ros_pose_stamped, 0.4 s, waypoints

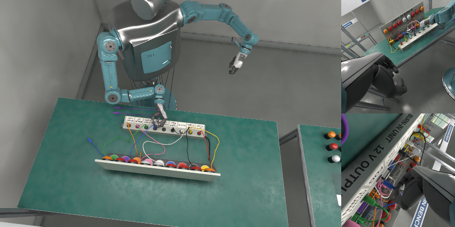R 446 -196 101, 38 -89 -24, 92 39 -1, 0, tips 18 39 108, 19 51 109, 6 45 63. L 370 398 189, -17 -20 -96, -77 64 0, 10, tips 18 -29 106, 18 -64 107, 7 -44 75. Base. Camera 873 -370 1293, -35 23 -91, 50 87 3
right_pose: {position: {x: 0.4457, y: -0.1964, z: 0.1006}, orientation: {x: 0.432, y: 0.660, z: -0.343, w: 0.510}}
right_gripper: {position: 0.0000}
right_thumb: {thumb_x: 0.0179, thumb_y: 0.0388, thumb_z: 0.1075}
right_index: {index_x: 0.0194, index_y: 0.0509, index_z: 0.1086}
right_middle: {middle_x: 0.0065, middle_y: 0.0451, middle_z: 0.0627}
left_pose: {position: {x: 0.3698, y: 0.3976, z: 0.1890}, orientation: {x: 0.419, y: -0.898, z: 0.056, w: 0.120}}
left_gripper: {position: 0.0098}
left_thumb: {thumb_x: 0.0180, thumb_y: -0.0292, thumb_z: 0.1061}
left_index: {index_x: 0.0176, index_y: -0.0643, index_z: 0.1075}
left_middle: {middle_x: 0.0066, middle_y: -0.0436, middle_z: 0.0746}
base: {forward: 0.0000, left: 0.0000, turn_left: 0.000}

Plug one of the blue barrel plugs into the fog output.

right_pose: {position: {x: 0.4458, y: -0.1967, z: 0.0913}, orientation: {x: 0.431, y: 0.662, z: -0.345, w: 0.508}}
right_thumb: {thumb_x: 0.0191, thumb_y: 0.0528, thumb_z: 0.0993}
right_index: {index_x: 0.0221, index_y: 0.0379, index_z: 0.0990}
right_middle: {middle_x: 0.0065, middle_y: 0.0451, middle_z: 0.0628}
left_pose: {position: {x: 0.3701, y: 0.3975, z: 0.1888}, orientation: {x: 0.419, y: -0.898, z: 0.056, w: 0.120}}
left_gripper: {position: 0.0096}
left_thumb: {thumb_x: 0.0181, thumb_y: -0.0287, thumb_z: 0.1068}
left_index: {index_x: 0.0175, index_y: -0.0640, index_z: 0.1074}
left_middle: {middle_x: 0.0066, middle_y: -0.0437, middle_z: 0.0747}
